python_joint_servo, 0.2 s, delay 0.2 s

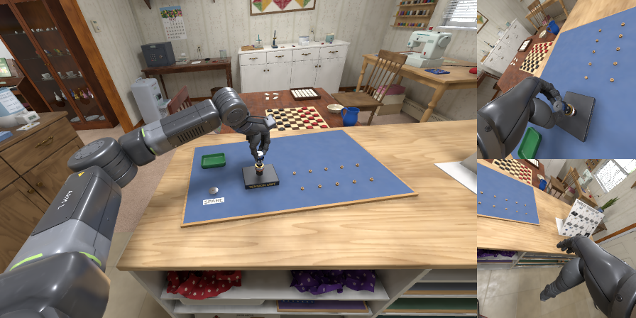R joints 9 130 28 120 111 -62 47, 428 -264 300, 0 0 -100, 100 0 0, 96, tips 15 -12 123, 21 106 124, 4 106 125, -13 107 122, -28 104 102. L joints 97 54 -77 92 69 -70 33, 621 287 127, 0 0 -100, -99 11 0, 17, tips 15 -32 123, 24 -64 125, 6 -64 124, -10 -40 58, -21 -40 53. Torso joints 191. Base. Head 31 29. Camera 159 53 492, 66 46 -60, 52 -85 -8
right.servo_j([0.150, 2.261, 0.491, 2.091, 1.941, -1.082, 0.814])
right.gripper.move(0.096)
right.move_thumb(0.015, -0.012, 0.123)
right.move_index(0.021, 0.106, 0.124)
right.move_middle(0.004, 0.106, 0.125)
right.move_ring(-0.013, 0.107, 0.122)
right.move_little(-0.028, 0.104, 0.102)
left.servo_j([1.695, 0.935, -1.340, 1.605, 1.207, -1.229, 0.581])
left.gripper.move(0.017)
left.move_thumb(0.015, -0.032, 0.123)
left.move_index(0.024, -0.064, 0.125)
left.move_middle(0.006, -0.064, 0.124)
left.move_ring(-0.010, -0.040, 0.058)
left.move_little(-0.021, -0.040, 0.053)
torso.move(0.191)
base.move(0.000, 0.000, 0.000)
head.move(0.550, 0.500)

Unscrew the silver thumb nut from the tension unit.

right.servo_j([0.152, 2.261, 0.492, 2.090, 1.942, -1.083, 0.814])
left.servo_j([1.744, 0.710, -1.407, 1.540, 0.917, -1.760, 1.525])
left.gripper.move(0.002)
left.move_thumb(0.016, -0.041, 0.120)
left.move_index(0.023, -0.058, 0.123)
left.move_middle(0.006, -0.059, 0.122)
left.move_ring(-0.010, -0.041, 0.057)
left.move_little(-0.021, -0.041, 0.051)
